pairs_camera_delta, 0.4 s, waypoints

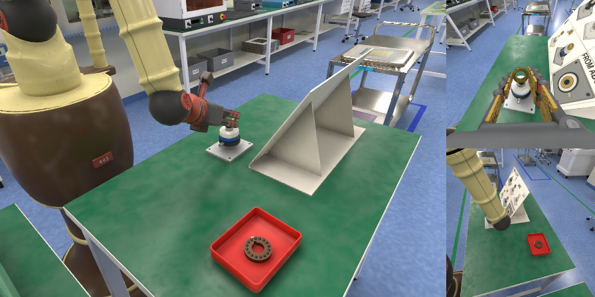R 11 -89 806, 42 -1 91, 88 24 -40, 38. Camera 486, -3 -84 -55

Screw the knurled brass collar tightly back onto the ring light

position x=+0 y=+6 z=+2 rotation rx=+16.4 ry=+1.7 rz=-8.7 grip=-11
